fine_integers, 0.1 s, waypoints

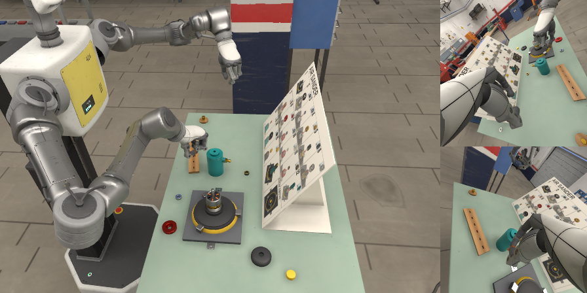R 493 -94 134, 2 2 -100, 66 75 3, 0, tips 18 43 122, 20 57 124, 7 49 68, -11 46 61. L 571 218 234, 0 0 -100, -54 84 0, 14, tips 16 -29 122, 18 -72 124, 7 -47 80, -11 -43 72. Base. Camera 729 -917 910, -13 74 -66, 99 14 -4
49341,-9384,13373,11025,29247,407,0,1843,4288,12177,2034,5742,12373,724,4858,6783,-1066,4622,6056,57133,21823,23392,-8838,30126,28,1426,1615,-2913,12225,1801,-7221,12390,663,-4695,8034,-1088,-4347,7171,0,0,0

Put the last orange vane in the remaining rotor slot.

50833,-12663,14498,6429,30669,627,0,1872,4992,11940,2122,5012,12012,723,4860,6774,-1064,4587,6050,57139,21831,23384,-9052,30091,40,1494,1609,-2957,12193,1804,-7179,12367,661,-4698,8046,-1088,-4347,7181,-24,39,-2
